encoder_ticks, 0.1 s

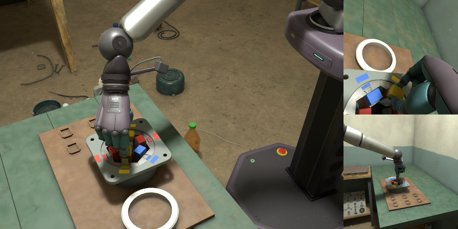R joints 18 74 47 55 -11 45 -68, 710 137 113, 1 2 -100, 37 93 2, 7, tips 15 31 124, 15 60 126, 7 45 63, -10 42 56, -22 42 51. Torso joints 720. Camera 815 729 736, -26 -70 -66, -94 35 0
2251,2887,2579,2679,1928,2564,1275,7,15,31,124,15,60,126,7,45,63,-10,42,56,-22,42,51,720

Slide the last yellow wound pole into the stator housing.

2249,2905,2576,2676,1926,2550,1266,0,17,47,118,18,44,119,7,45,63,-11,42,57,-21,42,51,720
